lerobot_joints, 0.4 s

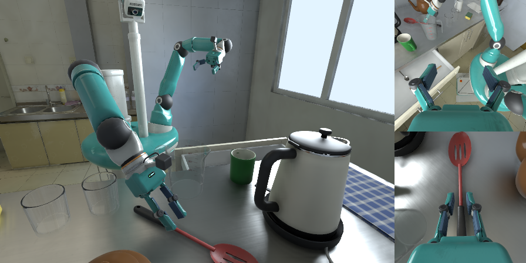R joints 29 33 77 16 28 135, 643 -472 187, 65 6 -76, 0 -100 -8, 26. L joints -1 4 90 39 92 93, 386 113 470, -10 -85 -51, -99 4 13, 96. Torso joints 511. Camera 859 -737 525, -48 80 -36, 86 51 1
{"right_j1.pos": 28.6, "right_j2.pos": 33.0, "right_j3.pos": 77.4, "right_j4.pos": 15.5, "right_j5.pos": 28.2, "right_j6.pos": 134.9, "right_grip.pos": 27, "left_j1.pos": -0.7, "left_j2.pos": 4.4, "left_j3.pos": 89.6, "left_j4.pos": 39.1, "left_j5.pos": 92.2, "left_j6.pos": 92.9, "left_grip.pos": 100, "t1.pos": 511.2}

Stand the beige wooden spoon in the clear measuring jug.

{"right_j1.pos": 30.3, "right_j2.pos": 19.8, "right_j3.pos": 87.8, "right_j4.pos": 25.7, "right_j5.pos": 29.5, "right_j6.pos": 122.4, "right_grip.pos": 27, "left_j1.pos": -0.7, "left_j2.pos": 4.4, "left_j3.pos": 89.6, "left_j4.pos": 39.1, "left_j5.pos": 92.2, "left_j6.pos": 92.9, "left_grip.pos": 100, "t1.pos": 511.2}
